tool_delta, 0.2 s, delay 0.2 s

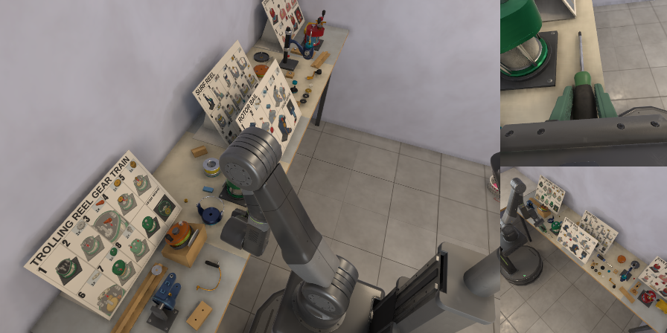R 23 1001 600, 29 67 68, 92 0 -39, 32. Base. Camera 1822, 0 77 64, 100 0 0

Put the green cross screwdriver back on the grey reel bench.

R498499502500500501490
